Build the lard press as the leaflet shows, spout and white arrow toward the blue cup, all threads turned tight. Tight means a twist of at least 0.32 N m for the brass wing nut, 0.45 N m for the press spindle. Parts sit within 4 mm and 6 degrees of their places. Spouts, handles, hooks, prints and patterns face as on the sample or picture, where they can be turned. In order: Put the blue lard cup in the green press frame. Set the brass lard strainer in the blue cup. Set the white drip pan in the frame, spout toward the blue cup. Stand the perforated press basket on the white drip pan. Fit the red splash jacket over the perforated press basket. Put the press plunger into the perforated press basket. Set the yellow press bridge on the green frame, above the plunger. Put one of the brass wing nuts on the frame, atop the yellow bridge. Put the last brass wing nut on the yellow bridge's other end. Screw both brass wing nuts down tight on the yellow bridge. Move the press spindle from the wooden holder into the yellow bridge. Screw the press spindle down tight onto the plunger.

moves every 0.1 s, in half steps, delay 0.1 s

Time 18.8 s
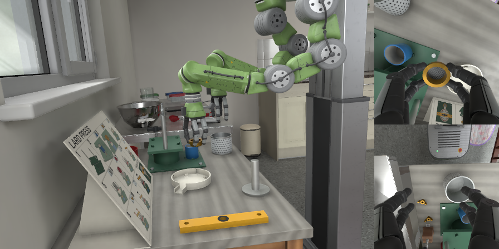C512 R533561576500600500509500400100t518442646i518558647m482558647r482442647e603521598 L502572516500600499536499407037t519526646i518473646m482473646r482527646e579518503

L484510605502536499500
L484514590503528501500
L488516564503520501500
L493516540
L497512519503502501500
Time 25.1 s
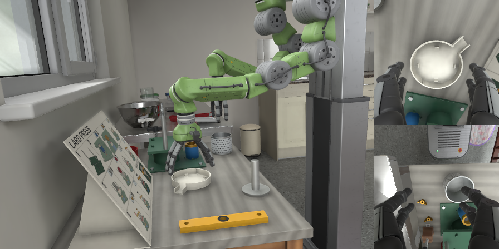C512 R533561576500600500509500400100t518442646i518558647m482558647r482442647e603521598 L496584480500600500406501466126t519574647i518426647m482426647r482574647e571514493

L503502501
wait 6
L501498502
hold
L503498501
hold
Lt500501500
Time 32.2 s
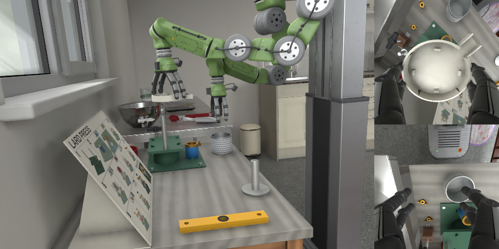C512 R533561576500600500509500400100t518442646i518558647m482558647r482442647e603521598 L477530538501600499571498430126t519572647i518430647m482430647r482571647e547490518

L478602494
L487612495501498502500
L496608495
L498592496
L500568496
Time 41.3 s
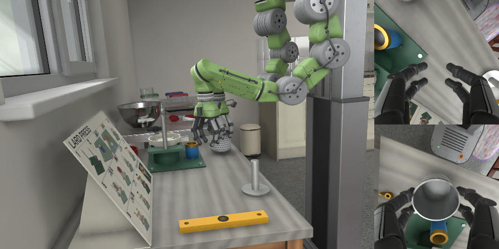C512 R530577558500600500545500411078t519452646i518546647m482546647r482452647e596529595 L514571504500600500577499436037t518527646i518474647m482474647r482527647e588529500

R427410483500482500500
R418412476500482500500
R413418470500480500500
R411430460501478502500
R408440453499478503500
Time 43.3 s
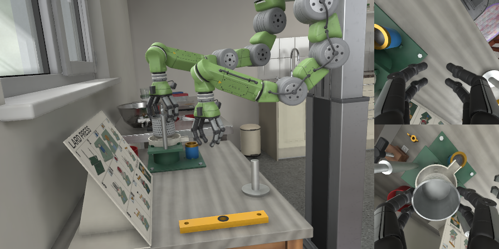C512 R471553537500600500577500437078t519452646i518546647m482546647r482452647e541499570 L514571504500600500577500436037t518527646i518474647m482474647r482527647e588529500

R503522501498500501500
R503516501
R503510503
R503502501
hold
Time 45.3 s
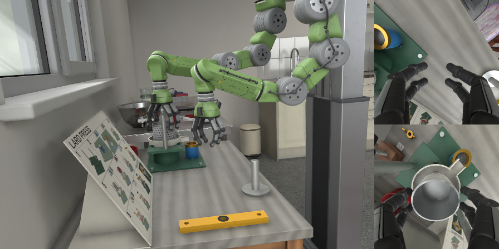C512 R471560537500600500577500437096t519444647i518556647m482555647r482444647e541502570 L514571504500600500577500436037t518527646i518474647m482474647r482527647e588529500

R500452504
R496436511
R492424527
R490416548
R493420560
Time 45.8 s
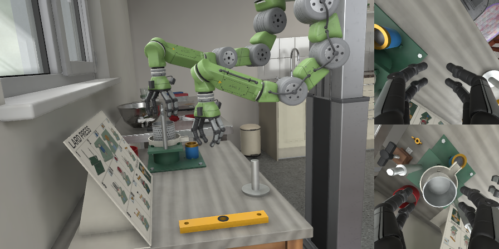C512 R470545541499600499577500437096t519444647i518556647m482555647r482444647e541497571 L514571504500600500577500436037t518527646i518474647m482474647r482527647e588529500

R504434559
R511452552502500499500
R515466539
R513478525
R508488514
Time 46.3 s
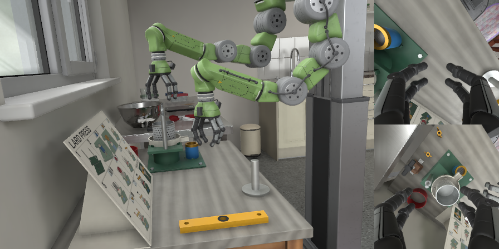C512 R471531554499600500577500437096t519444647i518556647m482555647r482444647e542489577 L514571504500600500577500436037t518527646i518474647m482474647r482527647e588529500

R505494507
hold
hold
hold
L503498501
B505506500
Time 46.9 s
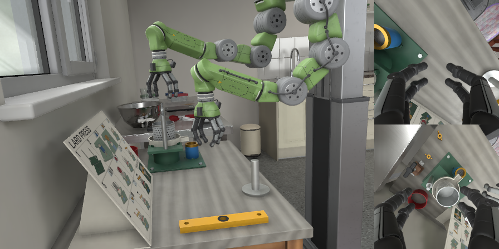C512 R472530555500600500577500437096t519444647i518556647m482555647r482444647e543488578 L514571504500600500577500436037t518527646i518474647m482474647r482527647e588529500

B514516500
B524527500
B531536500
B537543500
R497502493 B541547500
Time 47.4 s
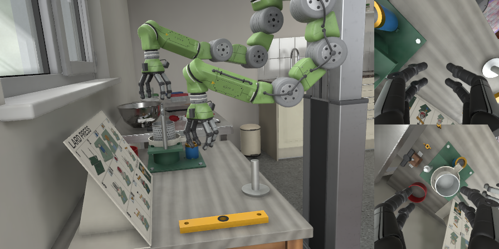C512 R463530543500600500577500437096t519444647i518556647m482555647r482444647e535488568 L505571492500600499577499436037t518527646i518474647m482474647r482527647e581529489

B541547500
B537543500
B532537500
B524528500
B515518500
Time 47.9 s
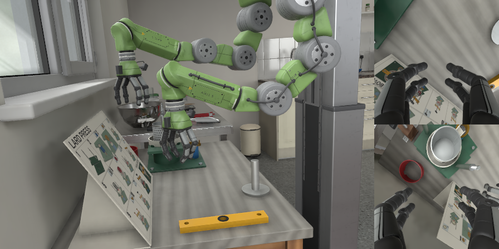C512 R444530517500600501577500437096t519444647i518556647m482555647r482444647e517488543 L487571466501600500577500436037t518527646i518474647m482474647r482527647e563529464

hold
hold
hold
hold
hold
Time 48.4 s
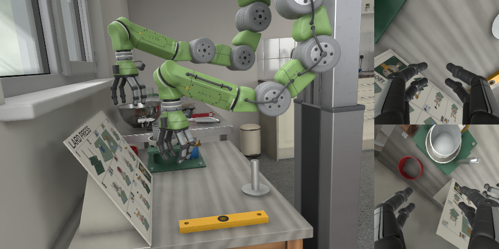C512 R443529516499600500577500437096t519444647i518556647m482555647r482444647e514488538 L486570465500600500577500436037t518527646i518474647m482474647r482527647e560529460

hold
hold
hold
hold
hold
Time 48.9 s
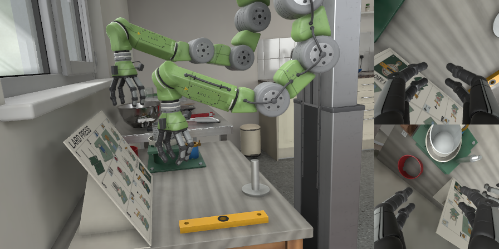C512 R442530514500600500577500437096t519444647i518556647m482555647r482444647e514488538 L485571464501600500577500436037t518527646i518474647m482474647r482527647e560529459

R502500504t500499500i500501500m500502500r500499500
R496512511500504500500t500493500i500507500m500507500r500494500
R491528519500510500500t500488500i500512500m500512500r500488500
R486548534500520500500t500488500i500514499m500514499r500486499
R484562548500530500500t500491500r500490500
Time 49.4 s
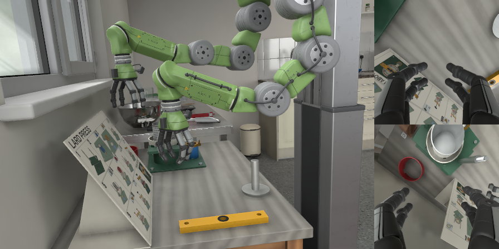C512 R441534517500600500574500433113t519435647i518564647m482564647r482436647e513490539 L486571464500600500577500436037t518527646i518474647m482474647r482527647e560529460

R485574561500538500500r500495500
R484582568498540501500i500502500m500502500
R482586569499538503500
R475584569501536502500
R467580564501534502500
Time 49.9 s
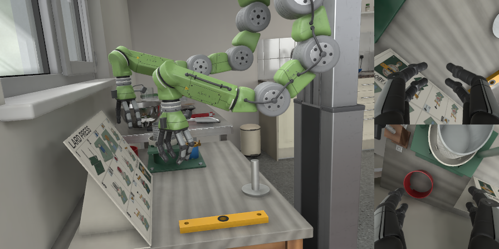C512 R436555534500600500548500412126t519429647i518572646m482572646r482428647e512503546 L486571464500600500577500436037t518527646i518474647m482474647r482527647e560529459

R458574559501532502500
R460564548501528502500
R465550535501522502500
R477536518499512503500
R489524509
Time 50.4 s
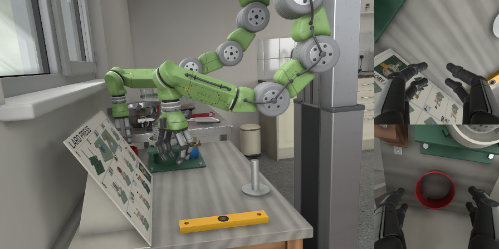C512 R426573547501600500524500403126t519429647i518572647m482572647r482428647e504505552 L485571464500600500577500436037t518527646i518474647m482474647r482527647e560529459

R496514502
R502508499
hold
R502500499
hold
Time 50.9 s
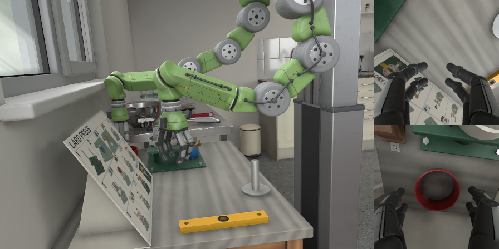C512 R425576548500600500524500403126t519429647i518572647m482572647r482428647e502505552 L486571464500600500577500436037t518527646i518474647m482474647r482527647e560529459

hold
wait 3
R504498498
R506496498
hold
hold
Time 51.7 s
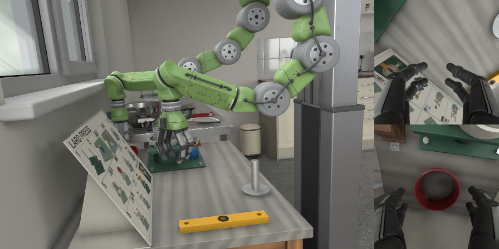C512 R425576547500600500524500403126t519429647i518572647m482572647r482428647e502505552 L486571464500600500577500436037t518527646i518474647m482474647r482527647e560529459

hold
R502518499
R504536498500502500500
R504544498
R502540499500502500500t499503500i500497500m500497500r500502500
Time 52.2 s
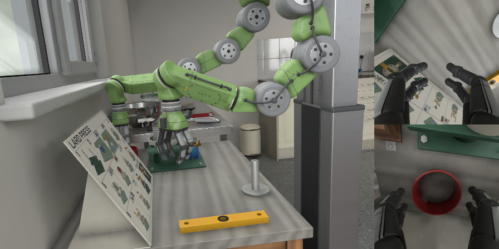C512 R425581547500600500523500403126t519429647i518572647m482572647r482428647e502505552 L486571464500600500577500436037t518527646i518474647m482474647r482527647e560529459

R503530501t499506500i500495500m500495500r500504500
R503516501i500495500m500495500r500504500
R503506501i500495500m500495500r500504500
R504500500t500502500i500495500m500495500r500504500
Ri500495500m500496500r500504500
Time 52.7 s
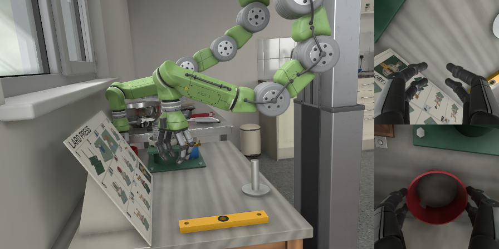C512 R425587547500600500522500403114t518435647i518565647m482565647r482434647e499504552 L486571464500600500577500436037t518527646i518474647m482474647r482527647e560529459

Rt500502500i500495500m500496500r500504500
Rt500503500i500495500m500496500r500500499
Rt500501500i500499500m500499500
Rt500507502i500488502m500488502r500513503
Rt500517503i500475502m500475502r500528503
Rt500524502i500464500m500465500r500537501
Rr500536501
hold
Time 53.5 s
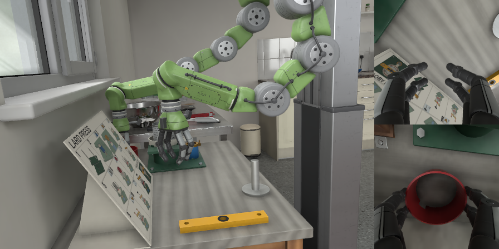C512 R425587547500600500523500403106t518438647i518560647m482560647r482438647e500504552 L486571464500600500577500436037t518527646i518474647m482474647r482527647e560529459

Rm500465500
R504494500
R504476500500502500500
R504452500500508500500
R508422499500516500500
R517400499500526500500
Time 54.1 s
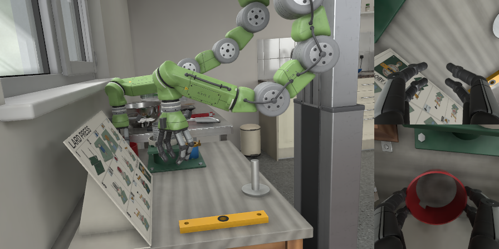C512 R425581547500600500519500402106t518438647i518560647m482560647r482438647e501506552 L485571464501600500577499436037t518527646i518474647m482474647r482527647e560529459

R530384500500538500500
R543380499500550500500
R556384498499560498500
R564392497499568498500
R565410494501574497500
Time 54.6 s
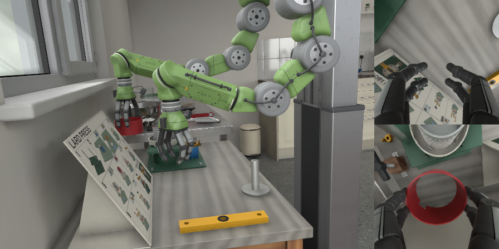C512 R435552547499600500477499403106t518438647i518560647m482560647r482438647e510507552 L486571464501600500577499436037t518527646i518474647m482474647r482527647e560529459

R561428491501576497500
R551446487499578498500
R542458486499578498500
R535472485498578496500
R530482485498576496500
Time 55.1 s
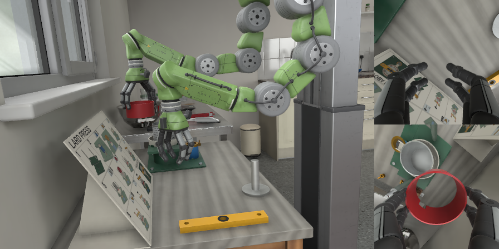C512 R448536544499600500420499441106t518438647i518560647m482560647r482438647e520503551 L486571464501600500577499436037t518527646i518474647m482474647r482527647e560529459

R528490484499576498500
R528494484500576500500
R534500483500576500500
R541504484500576500500
R550508489499576498500e546490502 Le498502501
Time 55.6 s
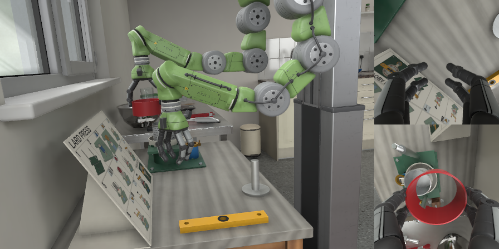C512 R456535540499600500400499507106t518438647i518560647m482560647r482438647e527500550 L485571464501600500577499436037t518527646i518474647m482474647r482527647e560529459

R555510492499574498500
R554512494500568500500
R549518497500554500500
R535522500499532498500
R522524499
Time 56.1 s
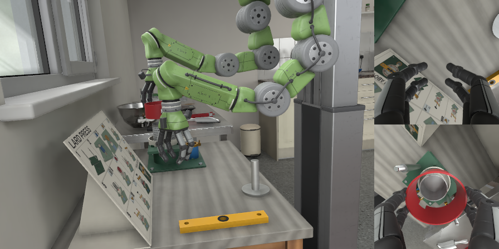C512 R469539538499600500420500561106t518438647i518560647m482560647r482438647e539504551 L486571464500600500577500436037t518527646i518474647m482474647r482527647e559529460

R511518500
R506510499
R503504501
hold
hold
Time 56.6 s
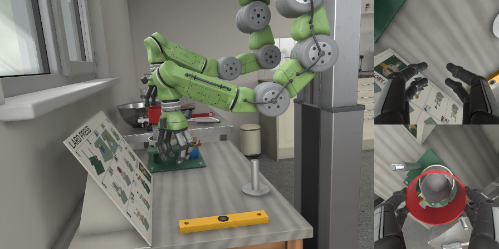C512 R471542538500600500422500562106t518438647i518560647m482560647r482438647e542507551 L485571464500600500577500436037t518527646i518474647m482474647r482527647e559529460

hold
R502498499
hold
R502500499
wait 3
R502518499
R502542499
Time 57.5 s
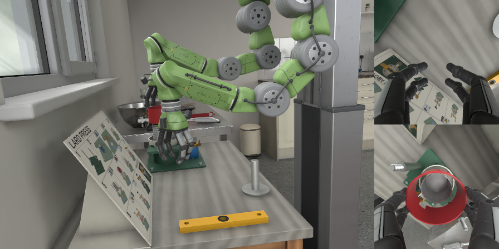C512 R471543538500600500422500562106t518438647i518560647m482560647r482438647e541508551 L486571464500600500577500436037t518527646i518474647m482474647r482527647e559529460

R502560499
R501568502
R503560501
R503546501
R502532499
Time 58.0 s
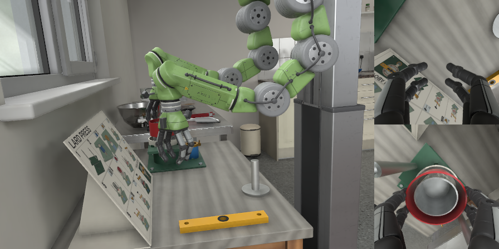C512 R471558538501600500422501562106t518438647i518560647m482560647r482438647e542519551 L485571464500600500577500436037t518527646i518474647m482474647r482527647e559529460

R503526501
R502520499i501464500m501465500r501535501
R502516499i501464500m501465500r501535501
Ri501464500m501465500r501535501
Ri501465500m501465500r501535501
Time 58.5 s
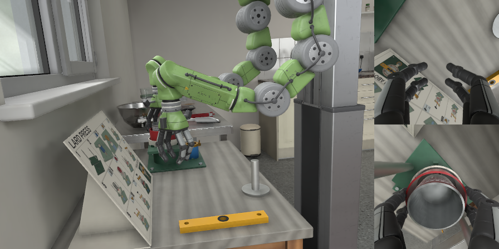C512 R471565538500600500422500562106t518438647i518560647m482560647r482438647e543524551 L486571464500600500577500436037t518527646i518474647m482474647r482527647e559529460

Ri501465500m501465500r501535501
Ri501465500m501465500r501535501
R503500501t499516501i501473501m501474501r501527502
Rt500505501i500491502m500491502r500509502
Rt500499500i500501500m500501500r500499500
Rt500499500i500501500m500501500r500499500
Rt500499500i500501500m500501500r500498500
Rt500498500i500502500m500502500r500498500
Rt500495500i500506500m500506500r500495500
Rt500495500i500507500m500506500r500495500
Ri500505500r500497500
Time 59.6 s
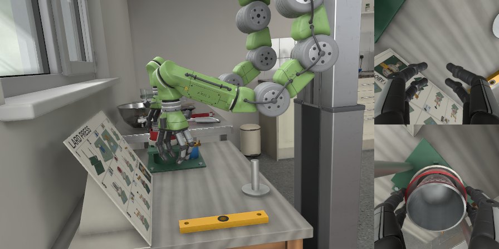C512 R471565538500600500422500562118t518432647i518566647m482566647r482432647e543525551 L486571464500600500577500436037t518527646i518474647m482474647r482527647e559529460

Rt500499500
R502496499 L504498500500502500500
R502486499 L516494497500512500500
R502474499 L533490495500524500500
R503472501 L550486494500540500500
R503476501 L560484494500552500500
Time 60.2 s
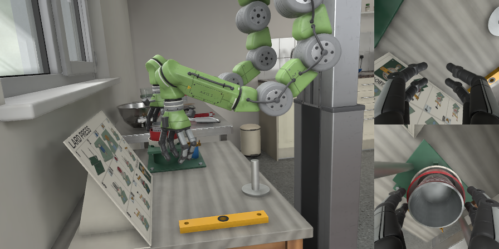C512 R471563538500600500422500562123t519430647i518570647m482569647r482430647e543523551 L489570463501600500571500430037t518527646i518474647m482474647r482527647e562529459

R502482499 L567482493500562500500
R502490499 L570482492500570500500
L572480491500572500500
R503498501 L572478491500572500500
L574478490499572498500
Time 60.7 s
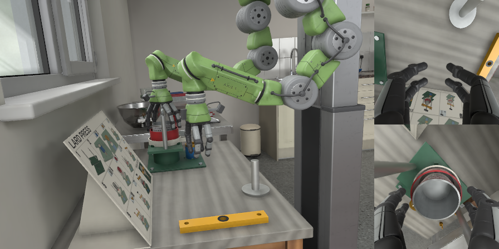C512 R471559538500600500422500562123t519430647i518570647m482569647r482430647e542521551 L506565461499600500522500402037t518527646i518474647m482474647r482527647e580525458

L577480491499574498500
L577482493499574498500
L579486492499572498500
Re500498500 L579492492499572498500e576488504
L577498493500568500500
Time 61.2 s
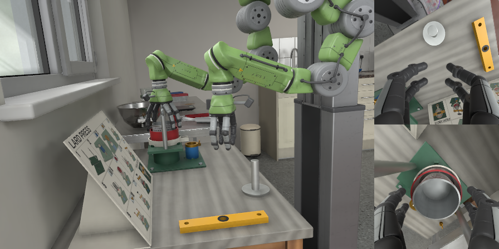C512 R471559538500600500422501562123t519430647i518570647m482569647r482430647e542521551 L526560459500600500457500410037t518527646i518474647m482474647r482527647e601517458

L567506495500560500500
L555512496499550498500
L536520498499530498500
L521522498499512498500
L510516498
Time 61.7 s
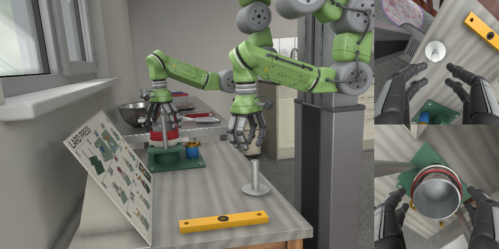C512 R471559538500600500422500562123t519430647i518570647m482569647r482430647e542521551 L541562457499600500419500441037t518527646i518474647m482473647r482527647e616519459

L504510500
L501506502500500500500
Le496524502
Le493520503
hold
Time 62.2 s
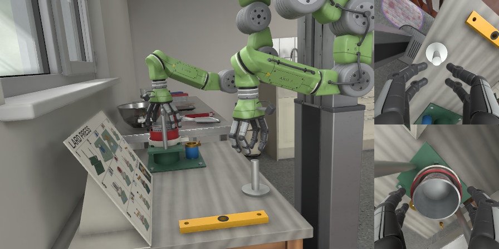C512 R471559538500600500422500562123t519430647i518570647m482569647r482430647e542521551 L542565457500600500418500442037t518527646i518474647m482473647r482527647e617520459

hold
L503516501
L503534501
L501544502
L500542500t500498500i500503500m500503500r500497500
